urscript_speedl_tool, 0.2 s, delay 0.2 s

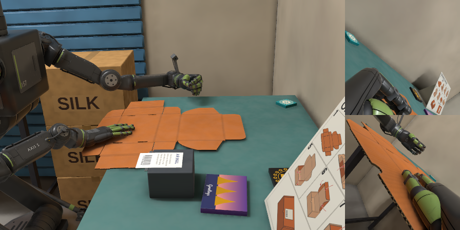R -240 574 1108, 40 88 27, 65 -48 59, 30, tips 56 104 74, 27 144 96, 4 154 102, -17 145 97, -39 121 87. L 53 422 1355, -16 -5 -99, -98 8 16, 0, tips 12 -42 119, 19 -47 124, 5 -49 124, -12 -51 122, -28 -53 109. Base. Camera 1297, -2 38 93, 100 5 0

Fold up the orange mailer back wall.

speedl(in_tool([-0.038, 0.022, 0.050, -0.62, -0.53, -0.26]), a=5) # right
rq_move(176) # right
set_thumb([0.000, 0.000, 0.000]) # right
set_index([0.004, -0.001, 0.006]) # right
set_middle([0.000, 0.000, 0.000]) # right
set_ring([0.000, 0.000, 0.000]) # right
set_little([0.000, 0.000, 0.000]) # right
speedl(in_tool([0.000, 0.000, 0.000, 0.00, 0.00, 0.00]), a=5) # left
rq_move(255) # left
set_thumb([0.000, -0.012, -0.003]) # left
set_index([0.000, 0.000, 0.000]) # left
set_middle([0.000, 0.000, 0.000]) # left
set_ring([0.000, 0.000, 0.000]) # left
set_little([0.000, 0.000, 0.000]) # left
set_base([0.000, 0.000, 0.00])
